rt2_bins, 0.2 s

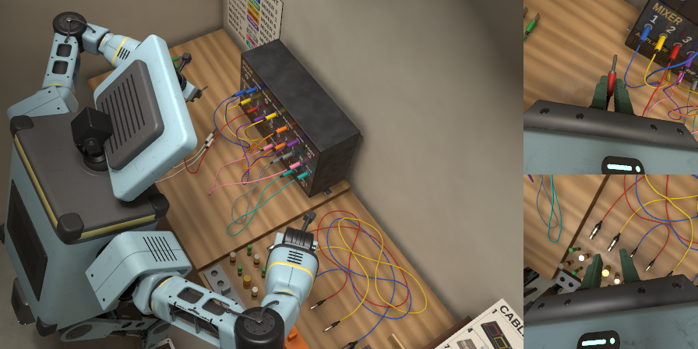R 473 -306 175, 26 27 -93, 70 -71 -1, 30. L 502 325 191, 55 15 -82, 27 -96 0, 13. Base. Camera 10 -743 1519, 32 43 -84, 84 -53 5

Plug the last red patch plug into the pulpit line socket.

0 128 128 128 128 128 128 186 138 113 147 128 128 99 255 128 128 128
